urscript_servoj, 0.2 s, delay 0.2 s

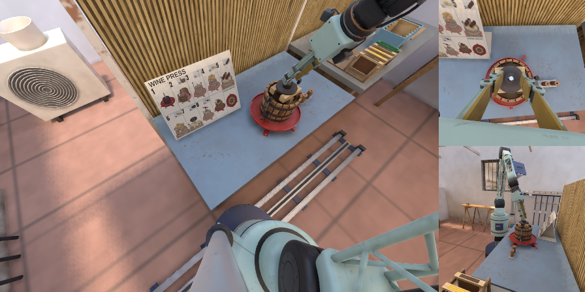R joints -14 17 124 36 26 -73, 653 248 1022, 22 32 -92, 83 -56 0, 52. Torso joints 37. Base. Head 31 64. Camera 34 241 1445, 38 23 -90, 51 -86 0
servoj([-0.2489, 0.3032, 2.1586, 0.6294, 0.4543, -1.2675])
rq_move(179)
set_torso([0.037])
set_base([0.000, 0.000, 0.0000])
set_head([0.5387, 1.1129])

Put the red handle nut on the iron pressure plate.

servoj([-0.3327, 0.3485, 1.9617, 0.1946, 0.6410, -0.6498])
rq_move(185)
set_base([0.000, 0.000, 0.0001])
